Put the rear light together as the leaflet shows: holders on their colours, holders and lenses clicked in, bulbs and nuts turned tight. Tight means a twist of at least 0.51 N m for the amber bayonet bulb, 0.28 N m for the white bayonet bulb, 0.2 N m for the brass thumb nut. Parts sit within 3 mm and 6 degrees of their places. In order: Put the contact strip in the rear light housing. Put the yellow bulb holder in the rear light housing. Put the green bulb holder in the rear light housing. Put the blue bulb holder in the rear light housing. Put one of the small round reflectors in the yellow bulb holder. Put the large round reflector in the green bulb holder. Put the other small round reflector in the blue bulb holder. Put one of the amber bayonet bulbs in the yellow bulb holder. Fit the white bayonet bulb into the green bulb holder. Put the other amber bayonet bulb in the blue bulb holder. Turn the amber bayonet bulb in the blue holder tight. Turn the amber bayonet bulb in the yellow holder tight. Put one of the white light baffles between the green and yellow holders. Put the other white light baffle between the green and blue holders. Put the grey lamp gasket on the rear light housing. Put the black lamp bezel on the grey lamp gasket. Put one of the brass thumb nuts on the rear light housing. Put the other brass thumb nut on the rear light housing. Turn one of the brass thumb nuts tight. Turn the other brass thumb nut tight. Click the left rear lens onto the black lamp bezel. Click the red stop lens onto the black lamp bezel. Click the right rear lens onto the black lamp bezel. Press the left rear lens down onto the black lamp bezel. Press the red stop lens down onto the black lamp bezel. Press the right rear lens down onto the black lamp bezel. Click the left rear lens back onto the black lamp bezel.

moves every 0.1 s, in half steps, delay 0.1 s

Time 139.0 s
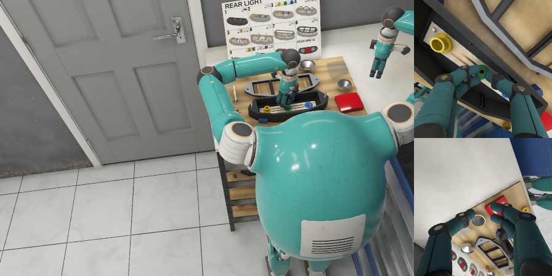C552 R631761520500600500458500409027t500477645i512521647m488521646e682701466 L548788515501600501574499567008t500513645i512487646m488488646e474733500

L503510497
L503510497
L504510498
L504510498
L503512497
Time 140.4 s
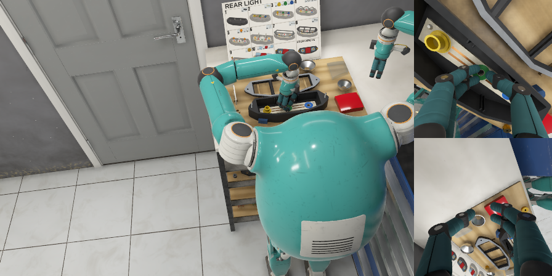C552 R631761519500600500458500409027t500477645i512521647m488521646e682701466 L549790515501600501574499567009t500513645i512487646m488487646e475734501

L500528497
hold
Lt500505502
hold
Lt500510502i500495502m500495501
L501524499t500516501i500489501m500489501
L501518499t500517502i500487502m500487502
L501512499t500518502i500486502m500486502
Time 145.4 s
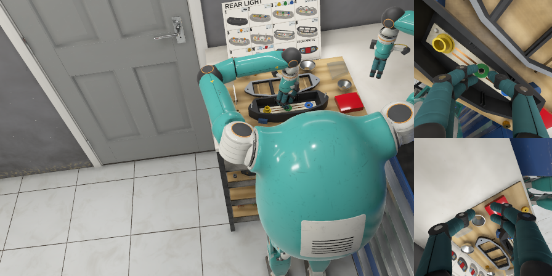C552 R631761520500600500458500409027t500477645i512521647m488521646e682701466 L548787515500600501575499566015t500516645i512484646m488485647e475732501

Lt500501502i500500501m500500501
Lt500501501
Lm500498501
Lt500501500
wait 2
L501504499
L503508497
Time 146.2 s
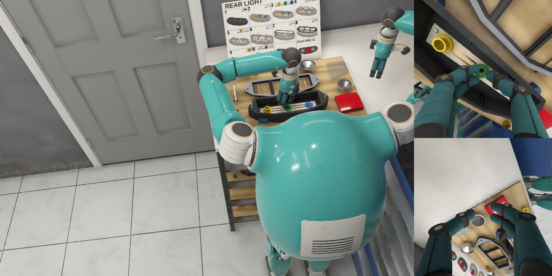C552 R631761520500600500458500409027t500477645i512521647m488521646e682701466 L548787515500600501575499566011t500514645i512486647m488487647e475732501

L503512497
L503510497
L503510497
L503510497
hold
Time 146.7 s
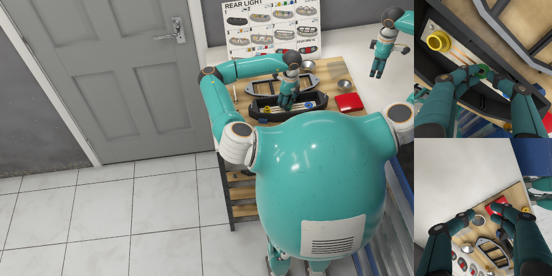C552 R631761520500600500458500409027t500477645i512521647m488521646e682701466 L549790514500600501575499566011t500514645i512486647m488487647e475734501

L500502500
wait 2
L500506500
L500510500
L500514500
L500518500t500501501
L500522500
L500526500i500501500
hold
Lt500502501
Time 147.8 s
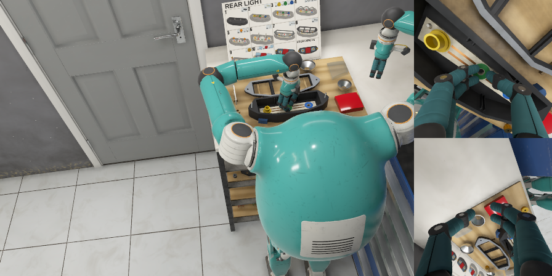C552 R631761519500600500458500409027t500477645i512521647m488521646e682701466 L549790514500600502575498566011t500513645i512486646m488486646e476734501

hold
Li500502501m500501501
Li500500501m500500501
L499522499t500503501i500498501m500498501
L500518500t500506501i500495501m500495501
L500514500t500509501i500493501m500493501
L500508500i500492501m500492501
L499504499t500510501i500491501m500491501
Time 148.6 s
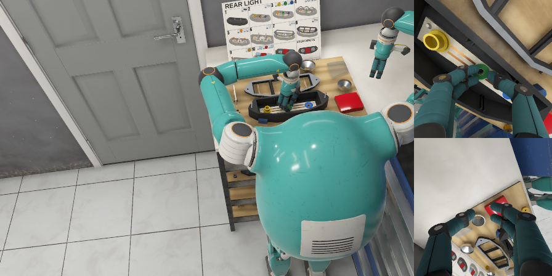C552 R631761520500600500458500409027t500477645i512521647m488521646e682701466 L549790514500600502575499566014t500516644i512485646m488485646e476735501

L497500500t500509501i500492501m500492501
Lt500508501i500493501m500493501
L500500500t500505501i500496501
Lt500498500i500502500m500502500
Lt500488497i500509498m500509498
L500498500t500480493i500515495m500515495
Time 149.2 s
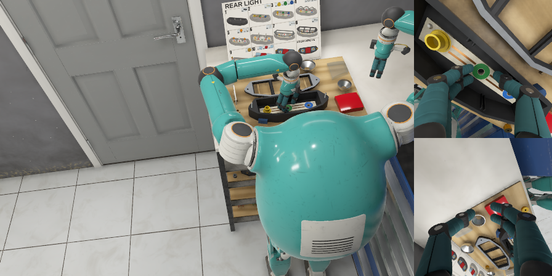C552 R631761520500600500458500409027t500477645i512521647m488521646e682701466 L549790514500600501575499566034t500526646i512476647m488476647e476734501

L500484500t500480492i500516495m500516495
L499474501t500507503i500495502m500495502
L500484500
hold
L500502500
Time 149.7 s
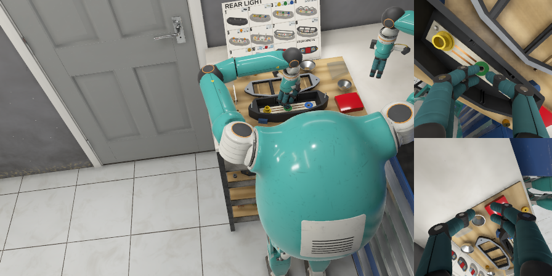C552 R631761520500600500458500409027t500477645i512521647m488521646e682701466 L549786514500600502575499566017t500517644i512483646m488483646e476732501

hold
R500500500 L500496500t500504500i500496500m500496500
L500478500
L499458499
L493444499
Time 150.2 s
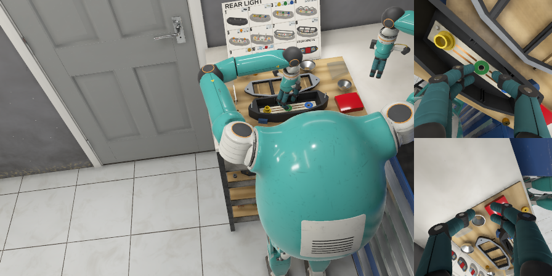C552 R631761520500600500458500409027t500477645i512521647m488521646e682701466 L549784514500600501575499566032t500525646i512477647m488476647e476731501

L481442496500496500500
L450462489500492500500
L419486481499488501500
L404498479497486500500
L403500478499486499500
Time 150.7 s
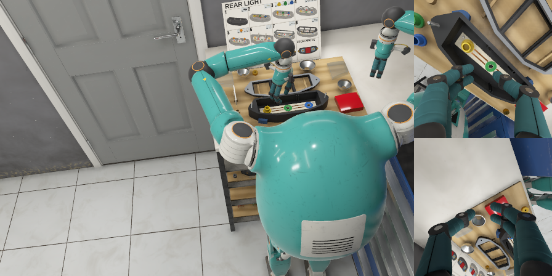C552 R631761520500600500458500409027t500477645i512521647m488521646e682701466 L539773512500600502571499570034t500526646i512475647m488475647e466725498

L404500476499486501500
L406500478499484501500
L404500479497484500500
L407506479497486500500
L422522481499488501500
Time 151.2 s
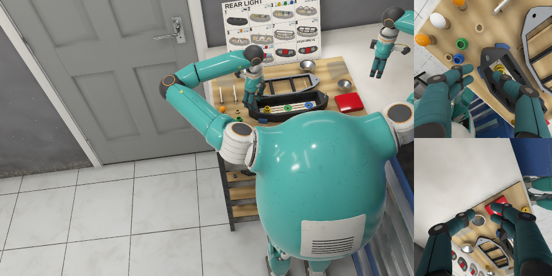C552 R631761520500600500458500409027t500477645i512521647m488521646e682701466 L512773506500600501560499580034t500526646i512475647m488475647e441724482

L440538485499490501500
L467544491
L489542498
L499526499
hold
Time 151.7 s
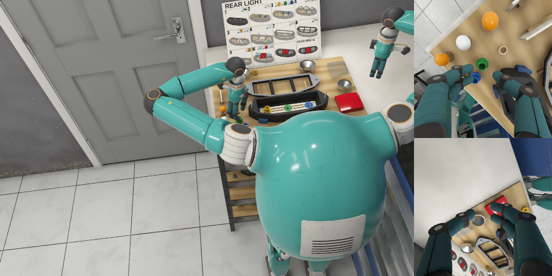C552 R631761520500600500458500409027t500477645i512521647m488521646e682701466 L498782502500600500555500584034t500526646i512475647m488475647e431726470

L500500500
hold
hold
L500516503503500500500
L499530504
L499532501501500499500
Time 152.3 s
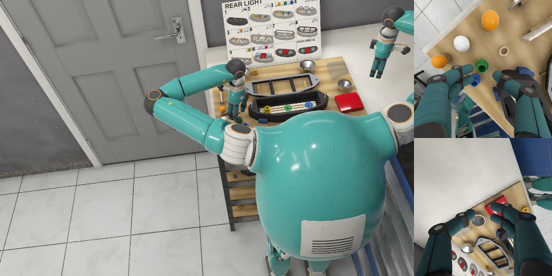C552 R631761520500600500458500409027t500477645i512521647m488521646e682701466 L498784502500600501555499584034t500526646i512475647m488475647e431727470

L500526500
L500516500
hold
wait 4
Lt500491500i500509500m500509500
Lt500496499i500503499m500503499
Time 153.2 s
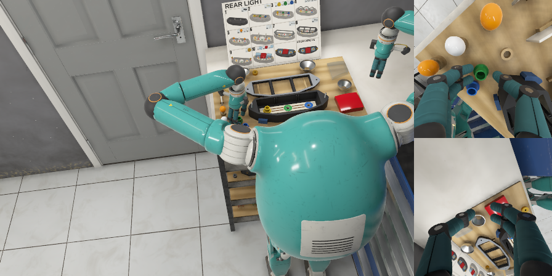C552 R631761520500600500458500409027t500477645i512521647m488521646e682701466 L498790503501600502555498584034t500526646i512475647m488475647e431730470

Lt500485495i500511497m500511497
Lt500495500i500505500m500505500
Li500503501m500503501
Lt500505502i500497501m500499501
L500500500t500491496i500508497m500507497
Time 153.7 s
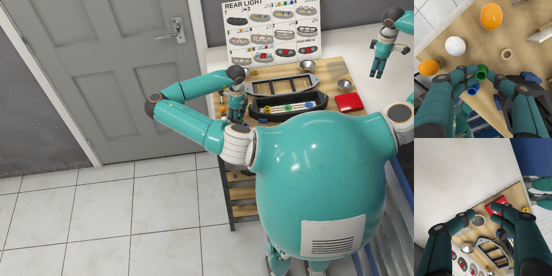C552 R631761520500600500458500409027t500477645i512521647m488521646e682701466 L498790503500600501555498584015t500516645i512483646m488484646e431730470

Lt500479489i500517493m500516493
Lt500475486i500520491m500519491
Lt500479489i500518492m500516493
Li500520492m500517493
Lt500480490
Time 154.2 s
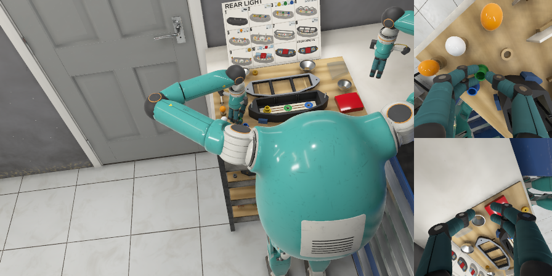C552 R631761520500600500458500409027t500477645i512521647m488521646e682701466 L498790503500600501555499584009t500512643i512485646m488487645e431730470

hold
hold
L500486500t500481491i500519492m500515494e500484500
L500470500t500482491i500518492
L501454501m500514494
L501444501t500483492i500517493
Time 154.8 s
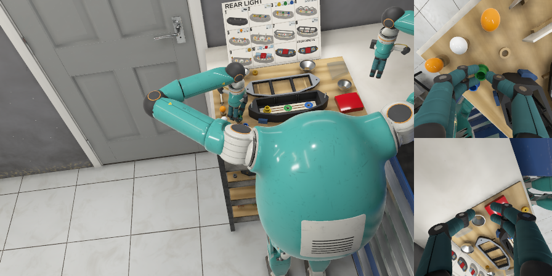C552 R631761520500600500458500409027t500477645i512521647m488521646e682701466 L498785503500600502555498584009t500512643i512485646m488487645e430727470

L509434503500502500500m500513495
L521434506500504500500
L551452512499508501500t500484492i500516493
L580474520499512501500t500484493
L598490524499514501500m500512495
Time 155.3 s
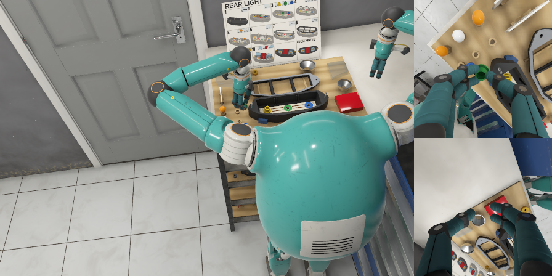C552 R631761520500600500458500409027t500477645i512521647m488521646e682701466 L506770505500600501559499581010t500513643i512485646m488487645e435721475

L601498523500514500500
L601500523500516500500
L600500522499516499500t500485493i500515494
L600504522499514499500m500511496
L594512522500514500500i500514494
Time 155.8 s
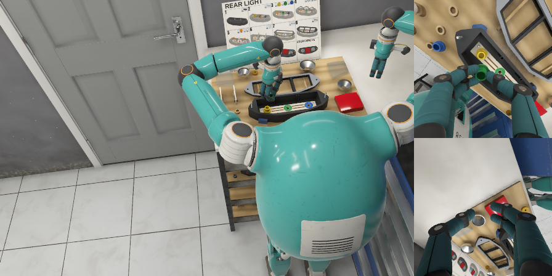C552 R631761520500600500458500409027t500477645i512521647m488521646e682701466 L534769511500600500570500572010t500513644i512485646m488487645e459724495

L573532516501510499500
L550550511501508499500t500486494
L523558505
L507550501
L500528500
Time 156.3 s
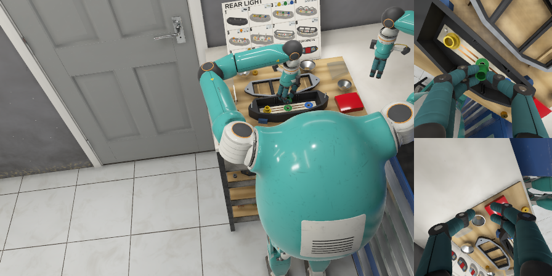C552 R631761520500600500458500409027t500477645i512521647m488521646e682701466 L549780515499600500575501566010t500513644i512485646m488487645e476729501

hold
L500500500t500486494i500513495m500509496
Lt500487494
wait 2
L500508497501500499500
L501518496503500497500
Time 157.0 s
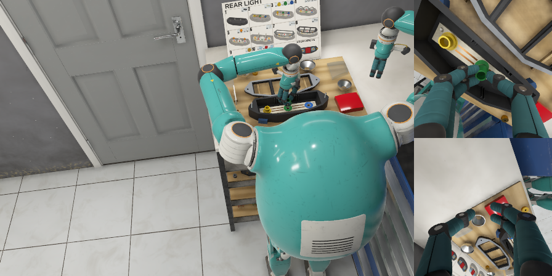C552 R631761520500600500458500409027t500477645i512521647m488521646e682701466 L549783515500600500575500566010t500513644i512486646m488487645e476731501

L503522497
L501518499
L500512500
L501508501
hold
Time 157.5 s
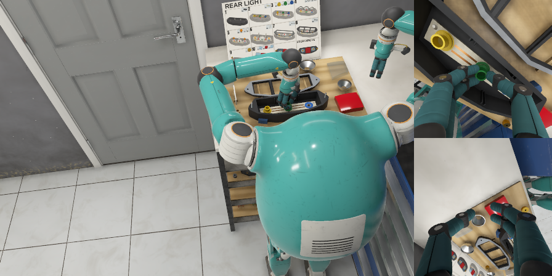C552 R631761520500600500458500409027t500477645i512521647m488521646e682701466 L549787514501600501575498566010t500513644i512485646m488487645e475734501

L499504501
L497504500
L499502499
L500502497
L501502499
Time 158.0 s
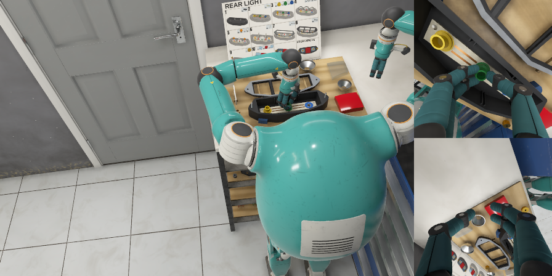C552 R631761520500600500458500409027t500477645i512521647m488521646e682701466 L549787514501600501575498566010t500513644i512486646m488487645e475734500

L501504499
L500506500e500496500
L500510500
L500516500
L500516500t500486494i500514494m500510496
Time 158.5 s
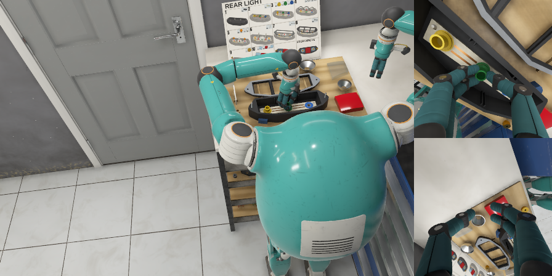C552 R631761520500600500458500409027t500477645i512521647m488521646e682701466 L549788514501600501575498566010t500513644i512485645m488487645e475733501

hold
Lt500485493i500515494m500511496
Lt500484493i500516494
Lm500512496
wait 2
L500514500
L500518500
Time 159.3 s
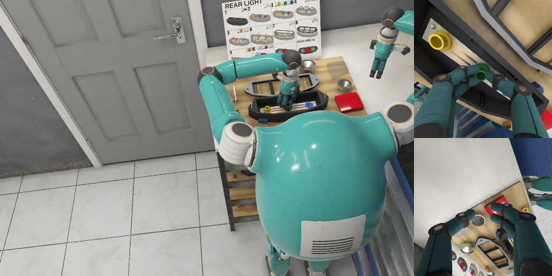C552 R631761520500600500458500409027t500477645i512521647m488521646e682701466 L549788514501600501575498566010t500513644i512485645m488487645e475734501

L500522500
L500522500
L500520500t500483492i500514495m500512495
hold
hold
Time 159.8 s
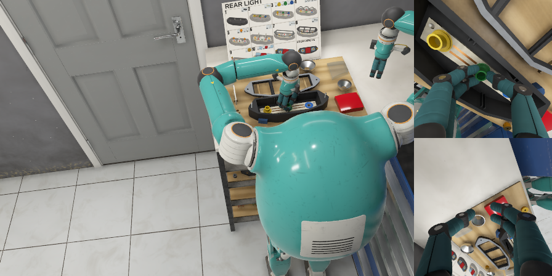C552 R631761519500600500458500409027t500477645i512521647m488521646e682701466 L549789514501600502575498566010t500513644i512486645m488487645e475734500

L500514500t500491496i500507498m500506498
L500510500t500501500i500501500m500500501
L500506500t500502500i500499500m500499500
L499502499t500503500i500497500m500497500
L500500500t500503500i500496500m500496500
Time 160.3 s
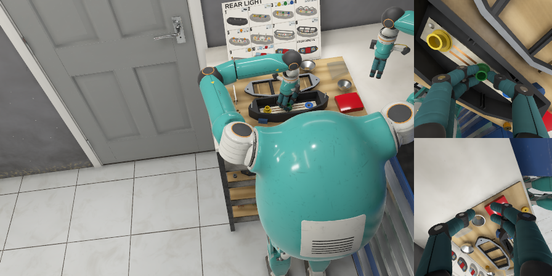C552 R631761520500600500458500409027t500477645i512521647m488521646e682701466 L549789514501600501575499566013t500515644i512485645m488487645e475734501

hold
Li500497501m500497501
Li500500501m500498500
Lt500503501i500499501m500497501
hold
L500498500t500503501i500499501m500498501
L500484500t500502501i500498501m500498501
L500468500
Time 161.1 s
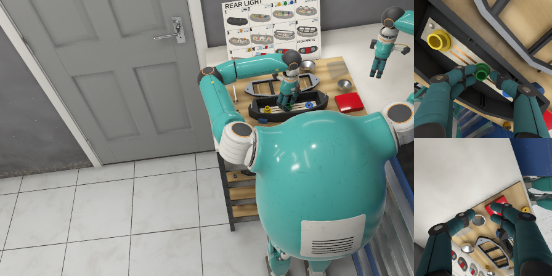C552 R631761520500600500458500409027t500477645i512521647m488521646e682701466 L549788514501600501575498566023t500521645i512480646m488481646e475734501

L499460501t500502500
L499464501t500501500i500499500m500499500
L500478500
hold
hold
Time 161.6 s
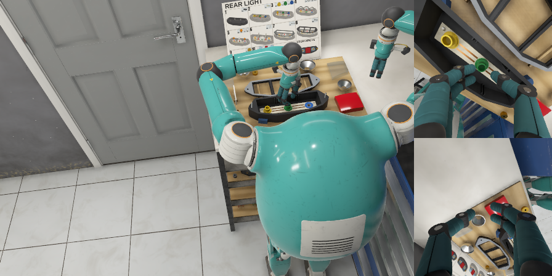C552 R631761520500600500458500409027t500477645i512521647m488521646e682701466 L549780514501600501575498566026t500522645i512479646m488479646e475729501

hold
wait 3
L484496493500510500500t500504500i500496500m500496500
L466490484500520500500
L443492474499534499500
L424496464497544500500
